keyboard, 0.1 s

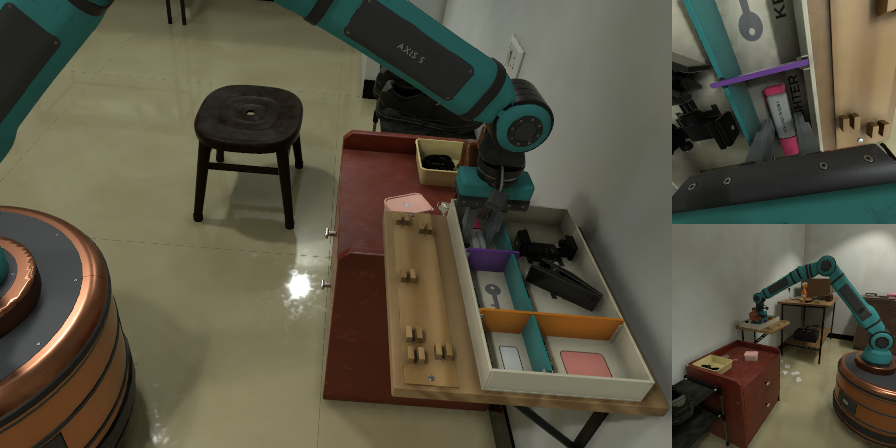R 283 569 694, 0 100 1, -100 0 3, 29. Base. Camera 1209, 5 63 78, 100 -8 0

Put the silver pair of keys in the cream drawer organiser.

> r13
